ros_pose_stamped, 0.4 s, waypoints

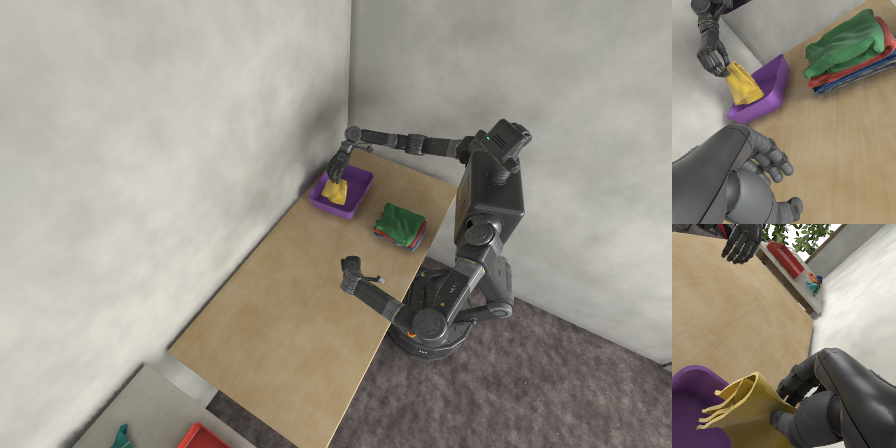R 596 -174 192, 16 16 -97, 20 96 19, 6, tips 16 40 124, 21 61 125, 4 60 126, -12 54 122, -27 55 109. L 420 251 122, 4 -17 -99, -21 96 -17, 24, tips 15 -27 125, 21 -66 125, 4 -67 125, -13 -67 121, -27 -69 109. Base. Camera 325 950 1383, 14 -58 -80, -97 -24 0
right_pose: {position: {x: 0.5956, y: -0.1739, z: 0.1919}, orientation: {x: 0.106, y: 0.988, z: 0.090, w: 0.073}}
right_gripper: {position: 0.0057}
right_thumb: {thumb_x: 0.0155, thumb_y: 0.0397, thumb_z: 0.1239}
right_index: {index_x: 0.0213, index_y: 0.0610, index_z: 0.1255}
right_middle: {middle_x: 0.0036, middle_y: 0.0599, middle_z: 0.1259}
right_ring: {ring_x: -0.0125, ring_y: 0.0542, ring_z: 0.1219}
right_little: {little_x: -0.0274, little_y: 0.0554, little_z: 0.1093}
left_pose: {position: {x: 0.4203, y: 0.2511, z: 0.1224}, orientation: {x: -0.105, y: 0.991, z: -0.085, w: 0.011}}
left_gripper: {position: 0.0242}
left_thumb: {thumb_x: 0.0152, thumb_y: -0.0273, thumb_z: 0.1247}
left_index: {index_x: 0.0208, index_y: -0.0663, index_z: 0.1254}
left_middle: {middle_x: 0.0041, middle_y: -0.0667, middle_z: 0.1253}
left_ring: {ring_x: -0.0126, ring_y: -0.0666, ring_z: 0.1211}
left_little: {little_x: -0.0274, little_y: -0.0689, little_z: 0.1088}
base: {forward: 0.0000, left: 0.0000, turn_left: 0.000}

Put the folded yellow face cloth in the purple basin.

right_pose: {position: {x: 0.5792, y: -0.2627, z: 0.0852}, orientation: {x: 0.100, y: 0.979, z: 0.158, w: 0.078}}
right_gripper: {position: 0.0000}
right_thumb: {thumb_x: 0.0192, thumb_y: 0.0694, thumb_z: 0.1085}
right_index: {index_x: 0.0202, index_y: 0.0442, index_z: 0.1191}
right_middle: {middle_x: 0.0048, middle_y: 0.0484, middle_z: 0.1208}
right_ring: {ring_x: -0.0123, ring_y: 0.0533, ring_z: 0.1214}
right_little: {little_x: -0.0273, little_y: 0.0554, little_z: 0.1093}
left_pose: {position: {x: 0.4204, y: 0.2511, z: 0.1224}, orientation: {x: -0.105, y: 0.991, z: -0.085, w: 0.011}}
left_gripper: {position: 0.0244}
left_thumb: {thumb_x: 0.0152, thumb_y: -0.0268, thumb_z: 0.1248}
left_index: {index_x: 0.0211, index_y: -0.0661, index_z: 0.1250}
left_middle: {middle_x: 0.0038, middle_y: -0.0670, middle_z: 0.1255}
left_little: {little_x: -0.0273, little_y: -0.0689, little_z: 0.1087}
base: {forward: 0.0000, left: 0.0002, turn_left: 0.000}
